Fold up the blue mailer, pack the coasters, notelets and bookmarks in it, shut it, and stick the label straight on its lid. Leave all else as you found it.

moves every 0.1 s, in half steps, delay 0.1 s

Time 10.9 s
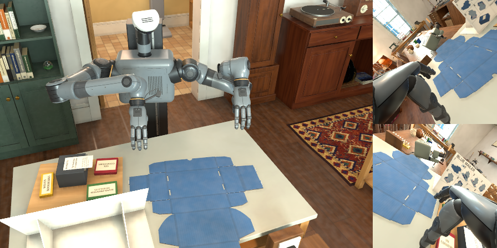C536 R455720528500600501506501400096t517487622i529606624m506607625r482607621e364683562 L553707547499600501494499600096t517513622i529394623m506393625r482393621e572720634

hold
R501500502
R503504505503500496500
R508508512508500489500
R515512522513502485500e495504503
R521514530519504480500e495504503
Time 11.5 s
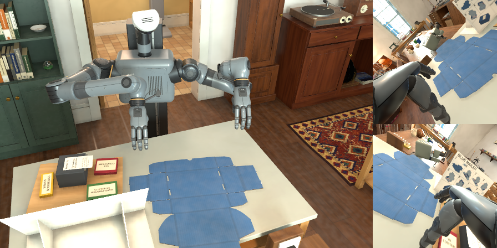C536 R457721531505600505506505400096t517487622i529606623m506607625r482607621e364684563 L553707547499600501494499600096t517513622i529394623m506393625r482393621e572720634

R527516538525504473500e491512504
R531514547531506467500e481516507
R536510556537510462500e479520508
R541502562546514456500e482520509
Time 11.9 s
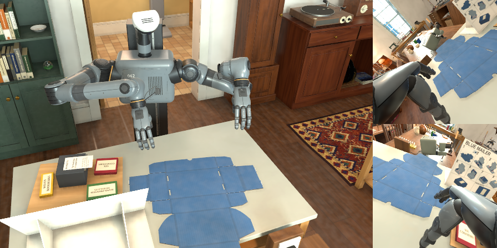C536 R464724541527593524505524403096t517487622i529606623m506607625r482607621e361687564 L553707547499600501494499600096t517513622i529394623m506393625r482393621e572720634

R543494566553520453500e477526511
R543480566561526451500e477526511
R541464562571530448500e476526514
R538450553580536449500e475528517
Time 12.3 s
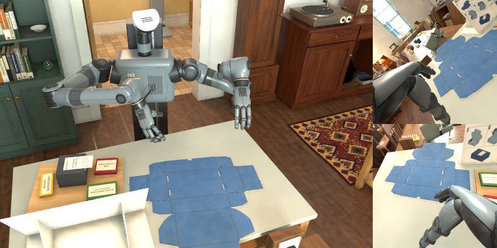C536 R475720556562560550504561421096t517487622i529606623m506607625r482607621e356692566 L553707547499600501494499600096t517513622i529394623m506393625r482393621e572720634

R532436535587542450500e474532519
R525426515596548450500e471532523
R515420489603552451500e470528525
R504412463607554451500e470524525
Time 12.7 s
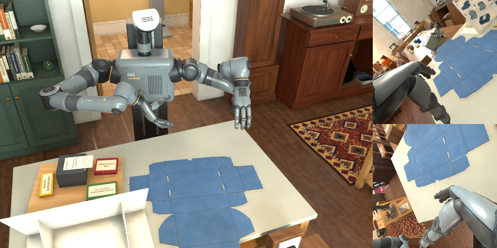C536 R482703562591497542516595474096t517487622i529606623m506607625r482607621e350698571 L553707547499600500494499600096t517513622i529394623m506393625r482393621e572719634

R491406435609556450500e471526527
R476406412611558449500e473524526
R459410395608558448500e474516525
R440428384608558448500e476514525
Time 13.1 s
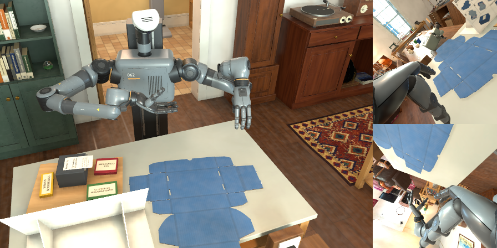C536 R479681543585453477552577536096t517487622i529606623m506607625r482607621e344702576 L553707547499600501494499600096t517513622i529394623m506393625r482393621e572720634

R428452382608556448500
R416484385608556453500
R412512394604552457500e480506523
R412532409598548460500e488510517
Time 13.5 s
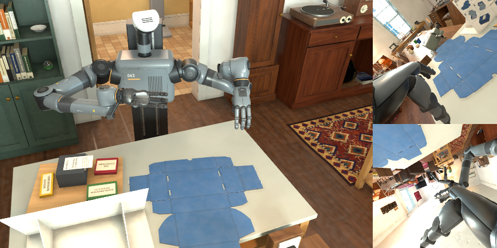C536 R461674515546476415589514544096t517487622i529606623m506607625r482607621e339702581 L553707547499600501494499600096t517513622i529394623m506393625r482393621e572720634

R416544421593544462500e491512513
R420546434585538464500e493510512
R428544446577534466500e495510509
R436542459571530468500e496508506
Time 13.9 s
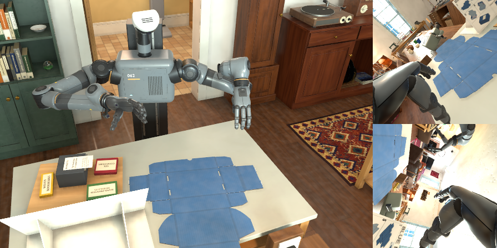C536 R440687498517537409594465503096t517487622i529606623m506607625r482607621e337704584 L553707547499600500494499600096t517513622i529394623m506393625r482393621e572720634

R446542475568524470500e496508506
R454540487562520472500e496506506
R463538498559518474500e495504507
R469534506553516477500e499502503
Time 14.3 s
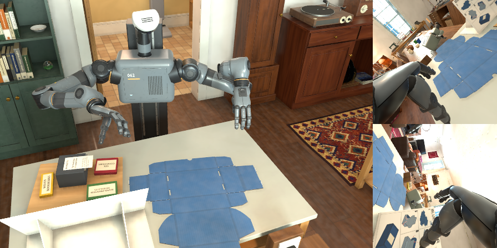C536 R431697495515570430584453472096t517487622i529606623m506607625r482607621e336705586 L553707547499600501494499600096t517513622i529394623m506393625r482393621e572720634

R477530511549512481500e499504503
R483524515543508484500e499504503
R486518518538506486500e497502504
R488516517532506489500
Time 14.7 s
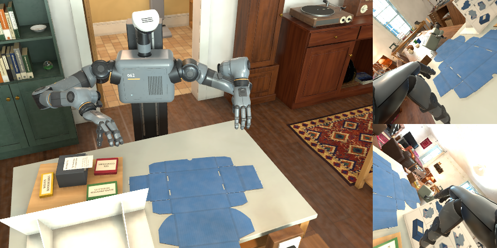C536 R426704499523589460573457447096t517487622i529606623m506607625r482607621e336706586 L553707547499600501494499600096t517513622i529394623m506393625r482393621e572720634

R492512515526504490500
R495508513521502492500
R498504510513502496500
R498502505507500497500
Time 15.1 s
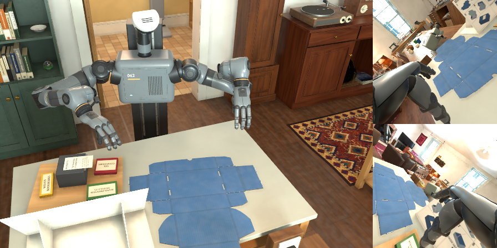C536 R425706503527592473569462439096t517487622i529606623m506607625r482607621e335706587 L553707547499600501494499600096t517513622i529394623m506393625r482393621e572720634

hold
R500500500500500500500
hold
hold
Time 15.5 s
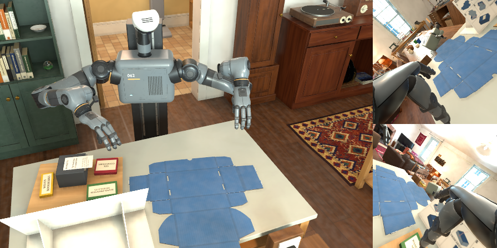C536 R425706503528593475569462438096t517487622i529606623m506607625r482607621e335706587 L553707547499600501494499600096t517513622i529394623m506393625r482393621e572720634

hold
Lm500507500r500502500
Lm500533495r502520501
Lm500555474r504551488
Li500501500m500552458r505562459
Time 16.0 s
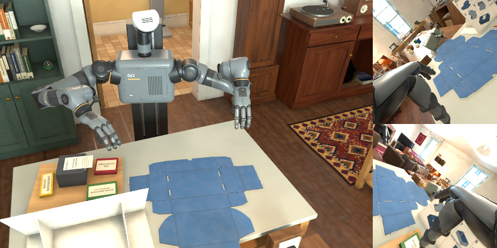C536 R425706503528593475569462438096t517487622i529606623m506607625r482607621e335706587 L553707547499600501494499600092t517513622i529394623m506414623r483405622e572720634

Lm500529461r503544450
hold
Lm500503491
Lm500501494r500501494
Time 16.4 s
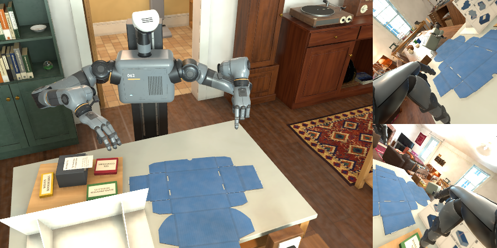C536 R425706503528593475569462438096t517487622i529606623m506607625r482607621e335706587 L553707547499600501494499600071t517513622i529395624m506456579r487460572e572720634

L500498500r500500495
R500490500e502496499 L500490500r500499496e500490500
R500478500e502484499 L500480500e501478502
R500474500e500474500 L500474500e499474503
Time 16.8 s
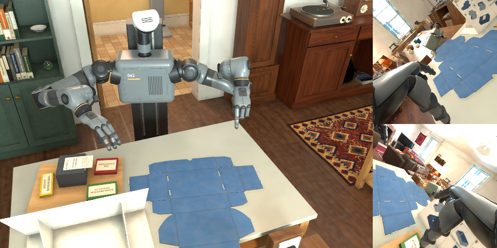C536 R425705503528593475569462438096t517487622i529606623m506607625r482607621e336704587 L553705547499600501494499600070t517513622i529395624m506456575r487460567e572717634

R498482501e500480500 L499480503e498482501
hold
R500500500
hold
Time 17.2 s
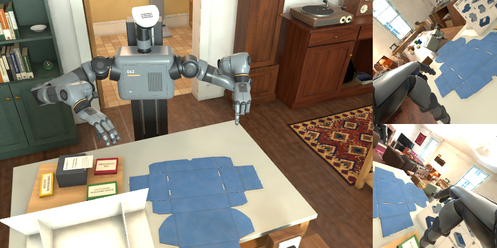C536 R425702503528593475569462438096t517487622i529606623m506607625r482607621e336702587 L553702547499600501494499600070t517513622i529395624m506456575r487460567e572715634

hold
L500500500
Rt500505501i500496501m500495500r500495500 Lt500495501i499510501
Rt500510502i499490501m500489500r501489500 Lt500490502i499515501
Rt500510501i499489501m500488500r501488500 Lt500490501i499515497
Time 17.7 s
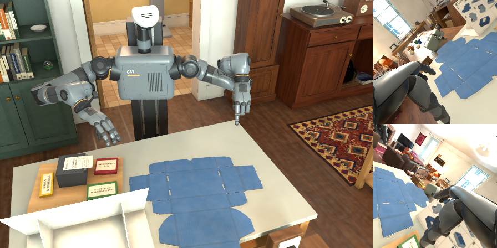C536 R425702503528593475569462438096t517490623i529603624m506604625r482604621e336702587 L553702547499600501494499600065t517510623i528401624m506456575r487460567e572715634

Rt500512500i499488500m500488500r501488500 Lt500489500i499513490
Rt500512500i499488500m500488500r501488500 Lt500489494i499513485
Rt500512500i499488500m500488500r501488500 Lt500487488i499510488
Rt500514500i499488500m500488500r501488500 Lt500488485i500504494
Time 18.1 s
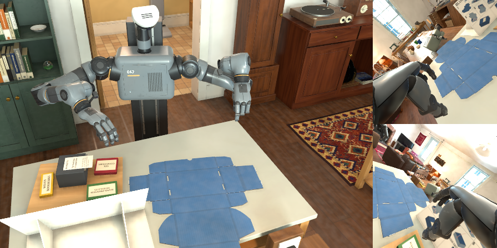C536 R425701503528593475569462438067t517505623i527587625m506588625r484588621e336702587 L553702547499600501494499600040t517495621i527421612m506456575r487460567e572715634

Rt500512500i499489500m500488500r501489500 Lt500491493i500500499
Ri500496500m500498500r500495500 Lt500491500i499509497m500500498r500500498
Rt500498500i500499500m500499500r500499500 Lt500498498i500501500m500499500r500501500
Rt500502500i500498500m500498500r500498500 Lt500498498i500504499m500500499r500500499
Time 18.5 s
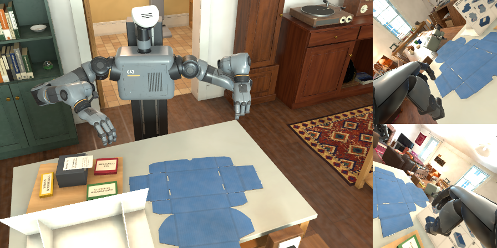C536 R425702503528593475569462438044t517517624i526577625m506578625r485577621e336702587 L553702547499600501494499600024t517483612i526427608m506456574r487460566e572715634

Rt500510499i499492499m500495499 Lt501492495i500506498m500500498r500500498
Rt500501500i500498500m500499500r500498500 Lt500501498i500497501m500500501r500500501
Rt500505500i500497500m500498500
Rt500497500i500503500m500500501 Lm500500502r500500502
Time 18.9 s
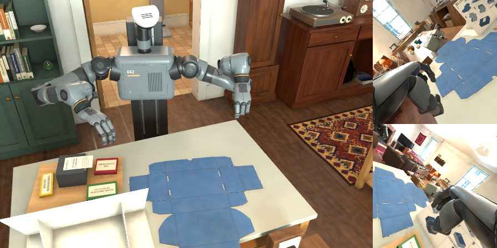C536 R425702503528593475569462438037t517521623i526573625m506576624r485575621e336702587 L553702547499600501494499600020t518479608i526428608m506456574r487460566e572715634

Rm500499500 Li500498500
hold
hold
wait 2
B499500497
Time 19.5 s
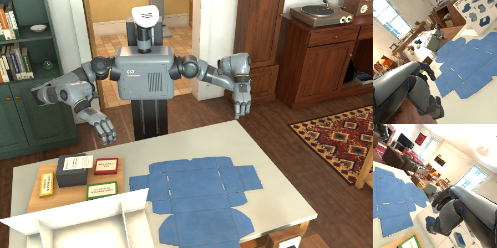C536 R425702503528593475569462438039t517519623i526575624m506575624r485575621e336702587 L553702547499600501494499600026t517483608i527424609m506456575r487460567e572715634

B498500490
B497500481
B496500473
L497498499 B495500466
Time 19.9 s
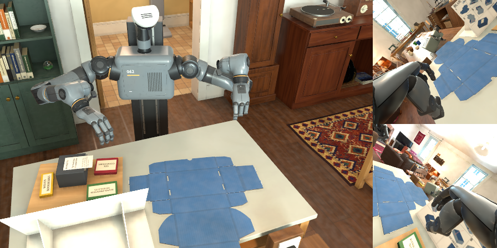C536 R418702505527593474566462435039t517519623i526575624m506575624r485575621e332702594 L548702543499600501499499600026t517483608i527424609m506456575r487460567e571715629

R498500501 B494500460
B493500454
L498500501 B491500448
R496498502 B490501442
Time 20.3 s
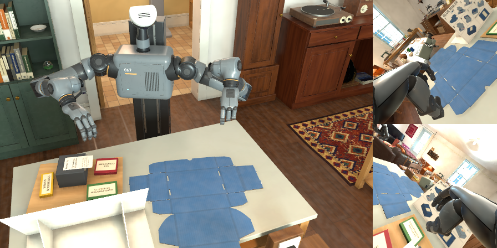C536 R400702512523593471558462428039t517519623i526575624m506575624r485575621e325702613 L534702534499600501511499599026t517483608i527424609m506456575r487460567e567715615

R497498504 L498498501 B490501436
B489501431
B488501428
L500500500 B487501425
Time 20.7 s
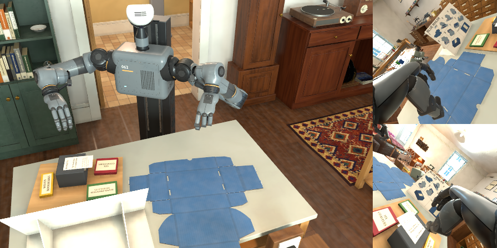C536 R373702530517593467542462418039t517519623i526575624m506575624r485575621e320702645 L508702524499600501530499595026t517483608i527424609m506456575r487460567e556715596

R501498502500502500500 B487501422
B487501419
R498500501 B487501418
B487501418
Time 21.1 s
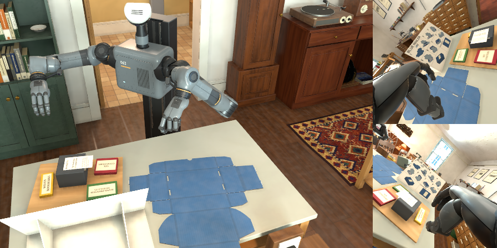C536 R343702561507593463518462409039t517519623i526575624m506575624r485575621e321702682 L471702519500600501555499584026t517483608i527424609m506456575r487460567e539715577

B486501418
B486501418
B487501419
B487501422
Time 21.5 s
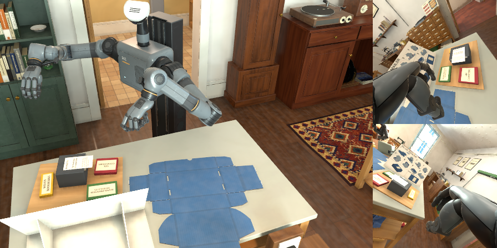C536 R325701592499593462497462407039t517519623i526575624m506575624r485575621e333702718 L441702522500600501572499570026t517483608i527424609m506456575r487460567e518715563

B488501425
R502500499 B489501429
B489501433
B489501438
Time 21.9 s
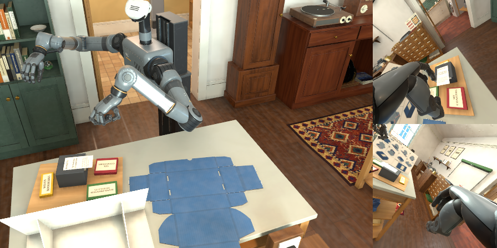C536 R314702626490593464476462410039t517519623i526575624m506575624r485575621e350702747 L412702533500600501586499551026t517483608i527424609m506456575r487460567e496715555

B490501443
R502498499 B492501449
R501500497 L502500499 B493501456
B494501463
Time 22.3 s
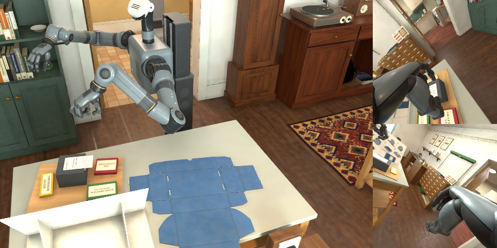C536 R312701656484593466460462416039t517519623i526575624m506575624r485575621e366702766 L390702546500600501594499535026t517483608i527424609m506456575r487460567e479715552

B495501469
L502500499 B496501476
R499500498500498500500 B497501484
R500500496 L502500499 B499501492
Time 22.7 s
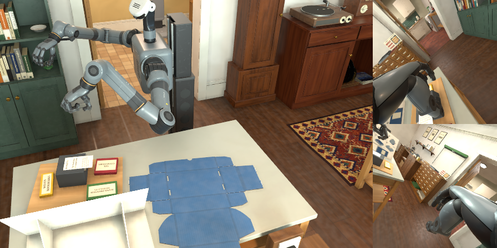C536 R312702668481593467454462419039t517519623i526575624m506575624r485575621e375702773 L382702552500600501596499527026t517483608i527424609m506456575r487460567e472715552

B498501497
L501502497 B494501499
L502500499 B487501500
B479500502
